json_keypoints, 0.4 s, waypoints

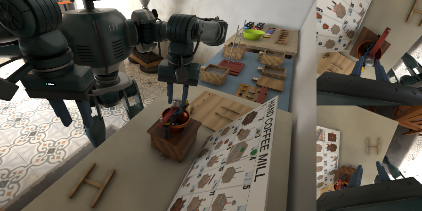R 496 -118 273, 0 -1 -100, -50 -86 1, 40. L 459 160 213, 0 0 -100, -67 -75 0, 32. Base. Camera 804 -62 512, -72 32 -62, 42 91 -2
{"right": {"points": [496.6, -117.4, 392.9, 511.2, -92.5, 272.7, 481.2, -144.0, 273.1]}, "left": {"points": [459.3, 159.5, 333.2, 441.5, 140.3, 213.3, 476.0, 178.9, 213.1]}, "base": [0.0, 0.0, 0.000]}

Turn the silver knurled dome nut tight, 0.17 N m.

{"right": {"points": [496.5, -117.4, 392.9, 511.1, -92.4, 272.7, 481.2, -143.9, 273.1]}, "left": {"points": [459.9, 158.8, 333.3, 449.3, 135.1, 213.3, 468.7, 183.1, 213.3]}}
